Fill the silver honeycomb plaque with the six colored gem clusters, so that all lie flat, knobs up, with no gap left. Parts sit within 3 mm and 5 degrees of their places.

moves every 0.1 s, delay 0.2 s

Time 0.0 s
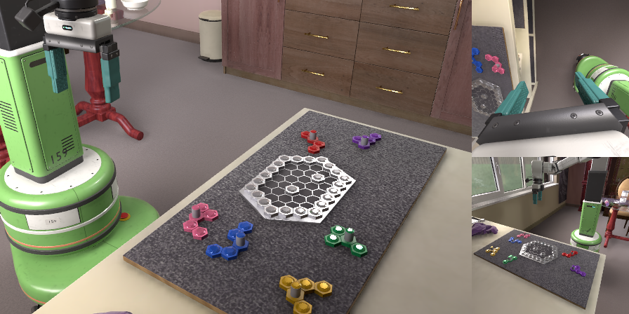C532 R436582436497600495407499537094e364528481

hold
B503498500
B510491500
B518483499
B526476499
B532471499
B534468499
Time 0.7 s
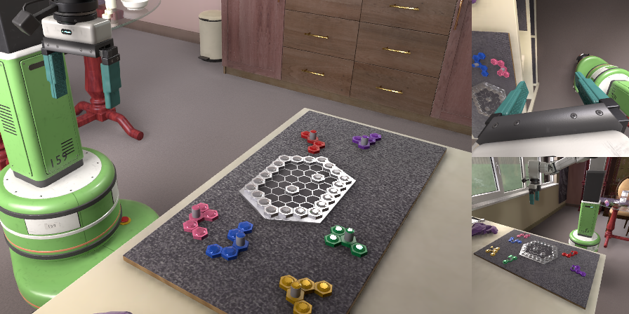C532 R439582426497600495407499537094e366528471

B534469499
B531472499
B525477499
B517484500
B509492500
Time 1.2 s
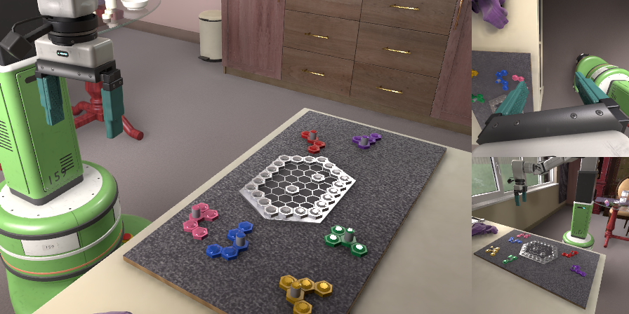C532 R444583402497600496407499537094e372528448

hold
hold
hold
hold
R502501501499502500460
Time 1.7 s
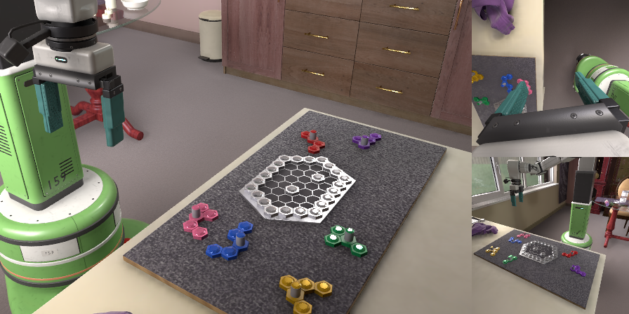C532 R445582400497600495407499537094e373528446

R505503502498504501460
R512510504496508502460
R520516505495512502500
R527522507494514503500
R530526508493515504460
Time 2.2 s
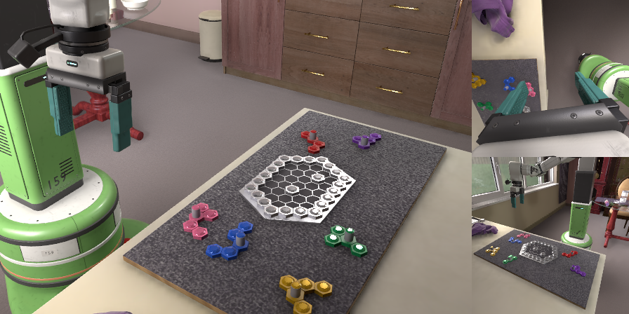C532 R450587401494599491412499548084e377533444

R531528509494515504460e530512480
R532528510494515504460e533510478
R531528509494515505500e537510478
R531528509495515505500e540510479
R530527508495515505500e542506479
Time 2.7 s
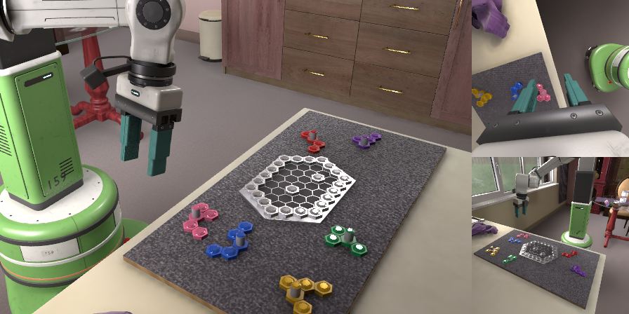C532 R467602406482597483429499571046e394541434

R529527509495515505500e543507483
R523523507496514505500e539511490
R517519505497512505500e532508493
R510512504498508503500e521501493
R505505502498504501500e510495494
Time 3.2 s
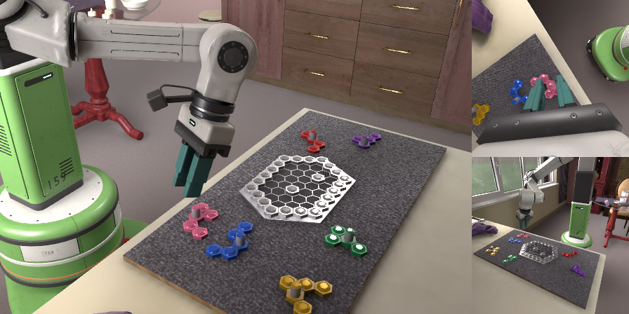C532 R481615410467593482451499587026e416546426

hold
R501500500500500500500
hold
hold
hold
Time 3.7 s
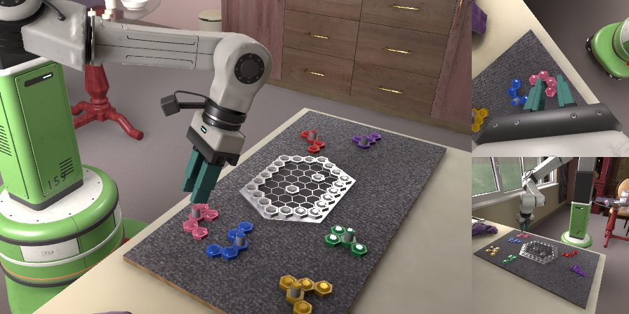C532 R482617410465592482454500589026e419544424

R499503500
R499507499
R500510499
R500512500
R500513500
R500511500500500500492
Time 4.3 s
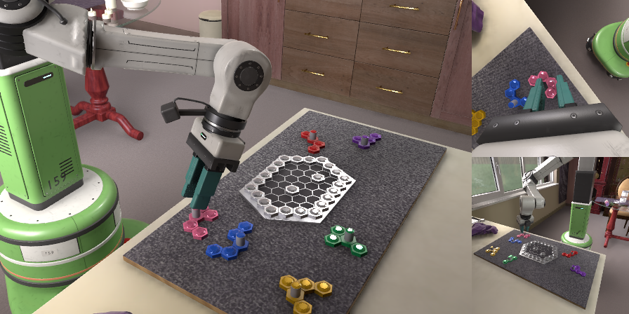C532 R482621410466592482454500589026e419546425

R500507500
R500504500
hold
hold
R500500500500500500482
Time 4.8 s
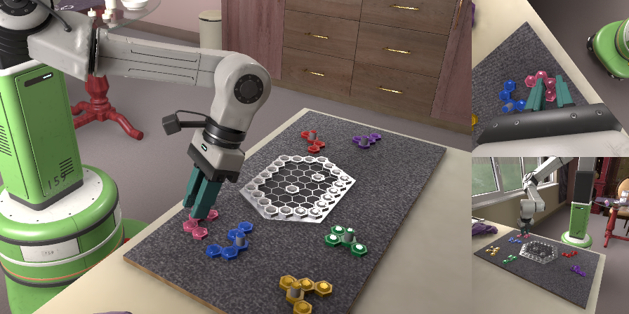C532 R482625410466592482454500589018e420547426

hold
hold
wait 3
R500496500
R500491500
R500483500500498500500
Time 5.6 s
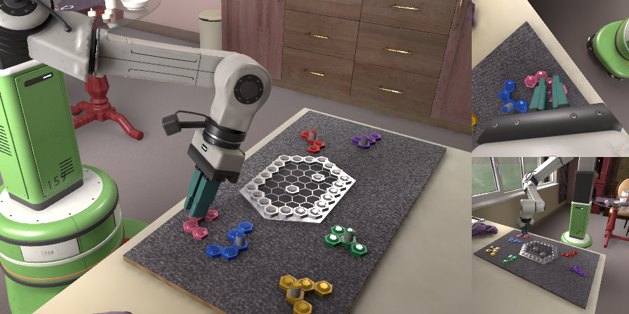C532 R482624410466592482454500589013e420547426

R502477501500495500500
R505479502500489500500
R509486503500484500500
R512492504500482500500
R514497505500482500500
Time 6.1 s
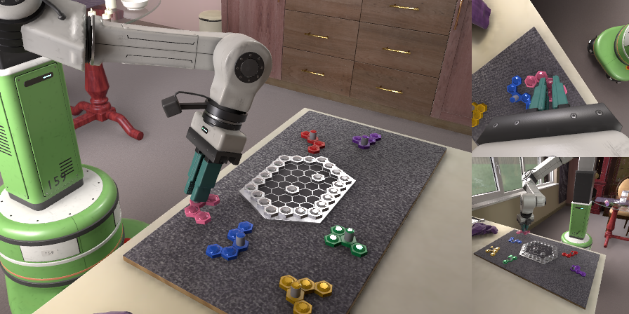C532 R484615410468592478443500582013e419542423

R514499504500482500500
R515500505500482500500
R514499504500481500500
R514500505500481500500
R515500505500482500500
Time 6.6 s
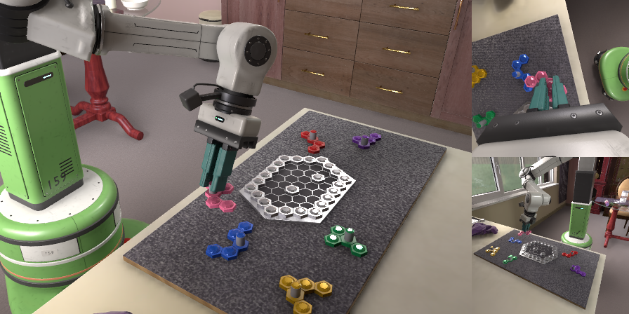C532 R491614413477592468419500558013e423537419

R515500505500482500500
R514499505500482499500
R514499505500481499500
R515499505500481500500
R515500505500482500500
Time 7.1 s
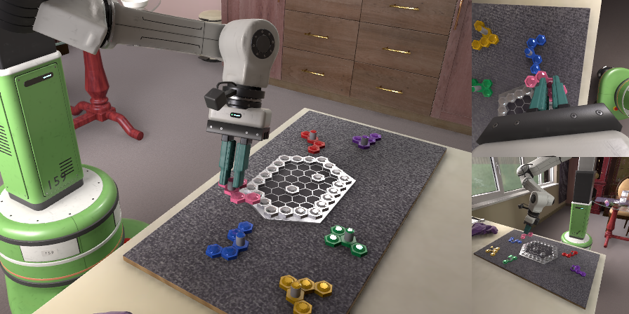C532 R499614415490592462404500527013e427533416

R514500505500482500500
R514500505500481500500
R514500506501481500500
R515499506500482500500
R514499506500482500500
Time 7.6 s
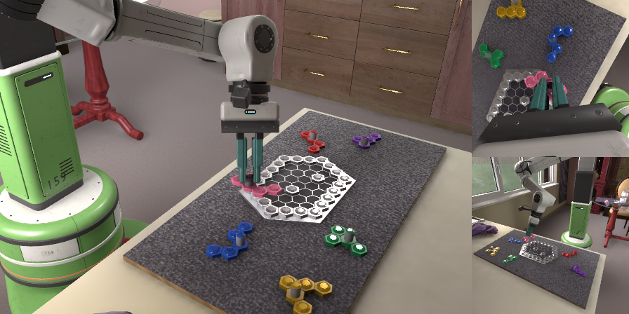C532 R507614418503592461400500491013e431528414

R514499505500482499500
R515500505500481499500
R514500506500481500500
R514499505500482500500
R514499506500482500500
